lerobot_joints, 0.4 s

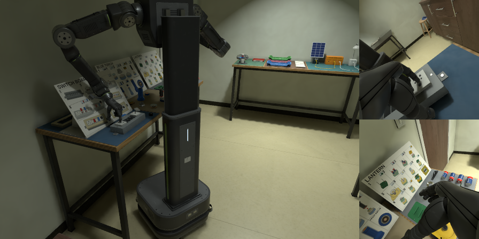R joints -15 46 20 123 57 -65 77, 454 -330 329, 32 73 -61, 72 -60 -34, 81, tips 13 -10 103, 18 89 104, 3 90 105, -11 90 102, -24 88 86. L joints 37 75 -120 111 79 -39 -115, 39 339 56, -6 9 -99, 85 53 0, 38, tips 12 -4 105, 13 -74 105, 6 -36 62, -8 -34 56, -18 -33 50. Torso joints 921. Base. Camera -1116 732 567, 75 -53 -40, -58 -81 -1
{"right_j1.pos": -15.2, "right_j2.pos": 46.1, "right_j3.pos": 20.1, "right_j4.pos": 123.2, "right_j5.pos": 57.0, "right_j6.pos": -65.1, "right_j7.pos": 76.9, "right_grip.pos": 100, "right_thumb_x.pos": 12.5, "right_thumb_y.pos": -10.3, "right_thumb_z.pos": 103.3, "right_index_x.pos": 17.8, "right_index_y.pos": 89.0, "right_index_z.pos": 104.3, "right_middle_x.pos": 3.3, "right_middle_y.pos": 89.6, "right_middle_z.pos": 105.3, "right_ring_x.pos": -10.6, "right_ring_y.pos": 89.9, "right_ring_z.pos": 102.2, "right_little_x.pos": -23.7, "right_little_y.pos": 87.8, "right_little_z.pos": 85.8, "left_j1.pos": 37.3, "left_j2.pos": 75.2, "left_j3.pos": -120.5, "left_j4.pos": 110.7, "left_j5.pos": 79.3, "left_j6.pos": -39.3, "left_j7.pos": -115.3, "left_grip.pos": 47, "left_thumb_x.pos": 12.2, "left_thumb_y.pos": -4.5, "left_thumb_z.pos": 104.6, "left_index_x.pos": 13.0, "left_index_y.pos": -73.8, "left_index_z.pos": 105.2, "left_middle_x.pos": 5.6, "left_middle_y.pos": -36.1, "left_middle_z.pos": 62.2, "left_ring_x.pos": -8.0, "left_ring_y.pos": -34.0, "left_ring_z.pos": 55.7, "left_little_x.pos": -18.0, "left_little_y.pos": -33.1, "left_little_z.pos": 50.1, "t1.pos": 921.0, "forward.pos": 0.0, "left.pos": 0.0, "turn_left.pos": 0.0}

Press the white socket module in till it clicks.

{"right_j1.pos": -15.1, "right_j2.pos": 46.1, "right_j3.pos": 20.1, "right_j4.pos": 123.5, "right_j5.pos": 56.9, "right_j6.pos": -65.4, "right_j7.pos": 77.2, "right_grip.pos": 100, "right_thumb_x.pos": 12.5, "right_thumb_y.pos": -10.3, "right_thumb_z.pos": 103.3, "right_index_x.pos": 17.8, "right_index_y.pos": 89.0, "right_index_z.pos": 104.3, "right_middle_x.pos": 3.3, "right_middle_y.pos": 89.6, "right_middle_z.pos": 105.3, "right_ring_x.pos": -10.6, "right_ring_y.pos": 89.9, "right_ring_z.pos": 102.2, "right_little_x.pos": -23.7, "right_little_y.pos": 87.8, "right_little_z.pos": 85.8, "left_j1.pos": 36.5, "left_j2.pos": 73.5, "left_j3.pos": -120.5, "left_j4.pos": 108.5, "left_j5.pos": 79.3, "left_j6.pos": -37.8, "left_j7.pos": -115.3, "left_grip.pos": 47, "left_thumb_x.pos": 12.1, "left_thumb_y.pos": -4.6, "left_thumb_z.pos": 104.6, "left_index_x.pos": 12.7, "left_index_y.pos": -74.2, "left_index_z.pos": 105.5, "left_middle_x.pos": 5.6, "left_middle_y.pos": -36.1, "left_middle_z.pos": 62.3, "left_ring_x.pos": -8.1, "left_ring_y.pos": -34.0, "left_ring_z.pos": 55.9, "left_little_x.pos": -17.9, "left_little_y.pos": -33.1, "left_little_z.pos": 50.1, "t1.pos": 919.7, "forward.pos": 0.0, "left.pos": 0.0, "turn_left.pos": 0.0}
